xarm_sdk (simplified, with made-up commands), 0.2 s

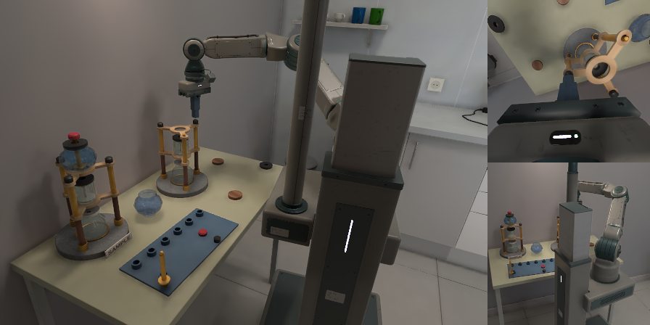R 184 557 261, 0 0 -100, -92 39 0, 0. Base. Camera -848 70 622, 86 25 -44, 30 -95 4
arm.set_servo_cartesian([184.2, 556.6, 261.4, 179.8, 0.1, -112.9])
arm.set_gripper_position(0)
base.move(0.0, 0.0, 0.0)

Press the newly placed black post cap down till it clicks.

arm.set_servo_cartesian([184.2, 556.9, 257.2, 179.8, 0.1, -112.8])
base.move(-0.1, 0.0, 0.0)
